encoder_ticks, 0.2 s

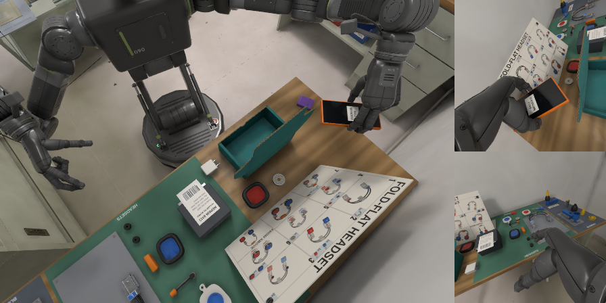R joints 24 46 27 137 67 -96 70, 420 -292 988, 30 64 -71, 91 -42 0, 96, tips 15 -12 123, 24 105 124, 6 106 125, -10 40 66, -22 39 60. L joints 102 50 -55 60 87 -89 -19, 615 387 1054, -1 -3 -100, -86 50 -1, 65, tips 15 -11 124, 23 -90 125, 6 -91 125, -10 -41 57, -22 -41 51. Torso joints 190. Base. Camera 759 -18 1581, -33 13 -94, 42 91 -2
2326,2574,2350,3611,2813,958,2841,96,15,-12,123,24,105,124,6,106,125,-10,40,66,-22,39,60,3211,2617,1424,2735,3041,1035,1827,65,15,-11,124,23,-90,125,6,-91,125,-10,-41,57,-22,-41,51,190,0,0,2048

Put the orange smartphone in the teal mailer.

2324,2573,2350,3611,2812,959,2840,96,15,-12,123,23,106,124,6,106,125,-10,40,66,-21,38,60,3255,2600,1431,2803,3037,993,2006,50,16,-28,122,23,-78,125,6,-84,125,-11,-42,56,-22,-42,51,191,0,0,2048
